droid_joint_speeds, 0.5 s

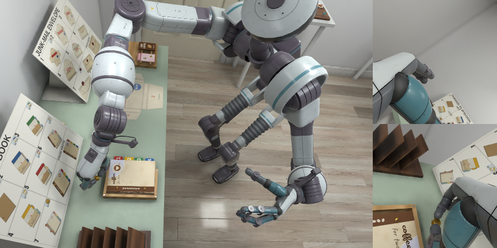R joints 137 20 -109 86 -108 50 -126, 884 84 843, 0 0 -100, 92 39 0, 4, tips 24 40 133, 27 74 136, 9 55 84. L joints 17 23 51 142 81 -44 63, 515 418 1033, 65 -76 8, -75 -65 -14, 119, tips 21 13 152, 30 -130 154, 6 -130 154. Torso joints 280. Base. Camera 928 509 1773, -41 -42 -81, -84 52 15

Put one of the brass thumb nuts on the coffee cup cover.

[0.07, -0.11, -0.04, 0.19, -0.17, 0.32, 0.69, 1.00, 0.000, 0.000, 0.000, 0.002, -0.003, -0.002, 0.000, 0.000, -0.002, 0.00, 0.00, 0.00, 0.00, -0.01, 0.00, 0.00, 0.00, 0.000, 0.000, 0.000, 0.000, 0.000, 0.000, 0.000, 0.000, 0.000, 0.001, 0.000, 0.000, 0.000]
